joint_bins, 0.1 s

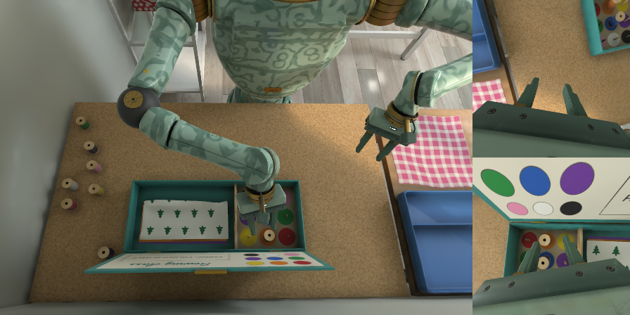R joints 91 24 -92 94 -151 82 39, 607 -58 102, 52 12 -85, 24 -97 1, 44. L joints 102 73 -97 140 -132 83 21, 411 243 143, 34 -17 -93, -43 -90 1, 48. Torso joints 276. Base. Camera 706 -149 842, -37 3 -93, 1 100 3

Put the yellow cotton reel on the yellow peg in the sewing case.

128 139 128 139 125 131 133 103 128 128 128 128 128 128 128 112 128 128 128 128
